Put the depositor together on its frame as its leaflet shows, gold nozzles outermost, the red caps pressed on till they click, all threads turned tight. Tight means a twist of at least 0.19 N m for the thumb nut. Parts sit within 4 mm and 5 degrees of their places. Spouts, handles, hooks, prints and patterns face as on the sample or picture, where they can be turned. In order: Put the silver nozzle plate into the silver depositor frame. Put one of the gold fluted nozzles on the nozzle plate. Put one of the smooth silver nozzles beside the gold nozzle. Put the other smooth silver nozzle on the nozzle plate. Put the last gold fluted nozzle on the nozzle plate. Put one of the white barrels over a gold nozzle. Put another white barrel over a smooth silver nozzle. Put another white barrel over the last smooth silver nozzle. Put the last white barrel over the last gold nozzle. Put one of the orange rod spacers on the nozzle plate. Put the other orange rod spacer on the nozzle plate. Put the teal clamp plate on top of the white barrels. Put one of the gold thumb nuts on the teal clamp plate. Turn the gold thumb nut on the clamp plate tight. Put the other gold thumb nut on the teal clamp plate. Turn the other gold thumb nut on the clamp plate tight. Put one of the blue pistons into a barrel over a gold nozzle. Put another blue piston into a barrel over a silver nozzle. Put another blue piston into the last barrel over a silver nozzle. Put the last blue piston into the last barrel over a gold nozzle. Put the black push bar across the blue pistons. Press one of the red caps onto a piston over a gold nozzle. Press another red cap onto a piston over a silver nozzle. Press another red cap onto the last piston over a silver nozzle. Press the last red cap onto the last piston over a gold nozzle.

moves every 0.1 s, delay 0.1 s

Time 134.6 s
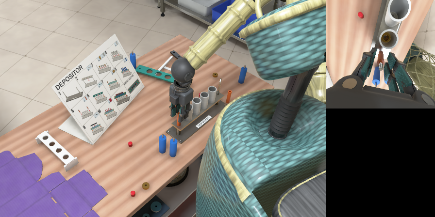C546 R526736479500600501571500430032e614603514

R509478508500502500500e525492496
R521482518500504499500e538496498
R532486528500505499500e550499498
R539488533500505500500e559502497
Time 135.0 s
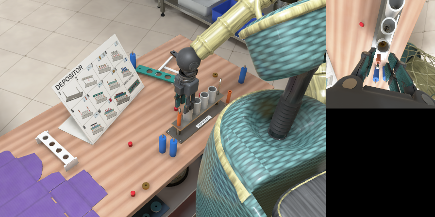C546 R535729486501600501568500427035e630601512

R541488535500506500500e561504495
R541489536500506500500e560505492
R541489536500506500500e557506489
R541489535500506499500e555509488
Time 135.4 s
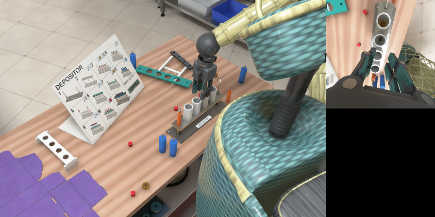C546 R553723502499600500561501421035e656604509

R541489535500506499500e552511487
R541489536500506499500e550512485
R540490536501506499500e547513485
R540497536501506499500e542517487
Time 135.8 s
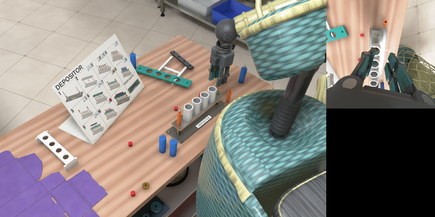C546 R571719517500600500554500416035e679610502

R539507534500506499500e535519490
R532525528500505499500e523521497
R523540522501504499500e510521505
R514548514
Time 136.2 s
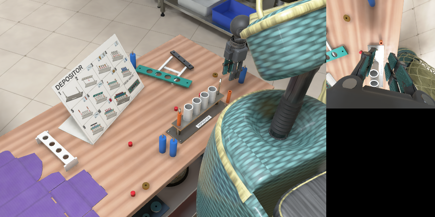C546 R585728529500600500547500412035e690619501

R507546507501501500500
R503536502501501500500
R501523500e493508508
R500511500e497505504
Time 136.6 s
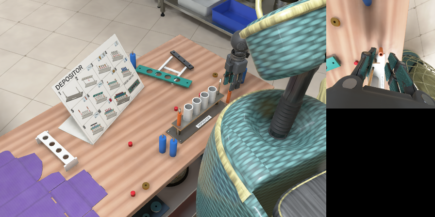C546 R587744531500600500546500411035e687624505

Re499502501
hold
hold
R499507499
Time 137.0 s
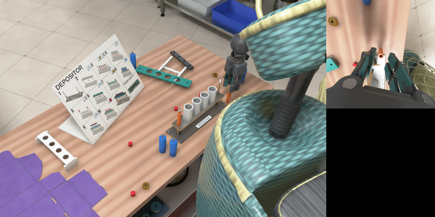C546 R587745531500600500546500411035e687624505

R499515499
R499521500
R500523500e491511509
R500518500e495510507
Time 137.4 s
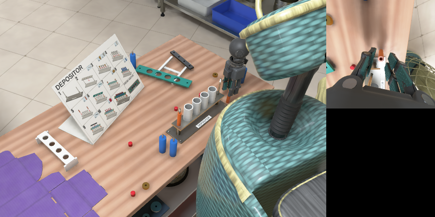C546 R587753531500600500546500411035e684627508

R500512499500500500500
hold
R499501499
hold
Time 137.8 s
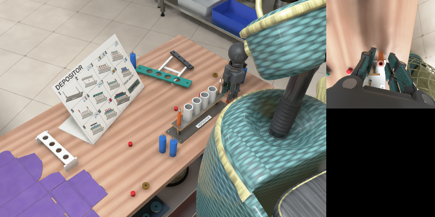C546 R587757531500600500546500411035e683628510

R500500500500500500465
hold
hold
hold
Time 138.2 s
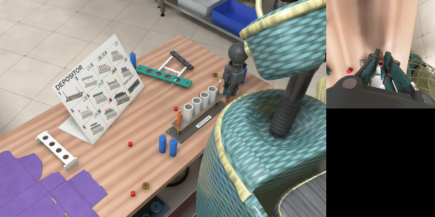C546 R587757531500600500546500411011e683628510

hold
hold
hold
hold
R499491499
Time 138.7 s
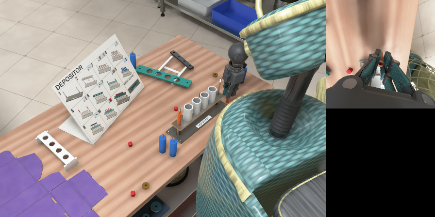C546 R587757531500600500546500411011e683628510

R499481499
R500473499e510492490
R500469499e512492489
R499468500e511489489
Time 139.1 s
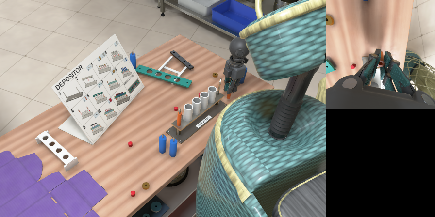C546 R587746531500600501546501411011e687625506

R499467500e508489490
R498467499499499499500e508489490
R497465498500498500500e506489490
R494460497500497500500e505487490
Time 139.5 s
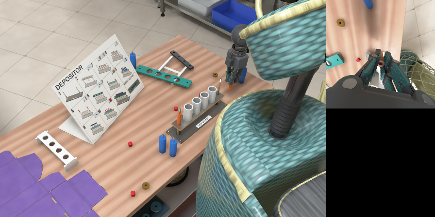C546 R587732531500600500547500412011e691620501

R491456496500495500500e502485490
R484456493500491500500e495482493
R477461490500488499500e487481498
R472473489500486499500
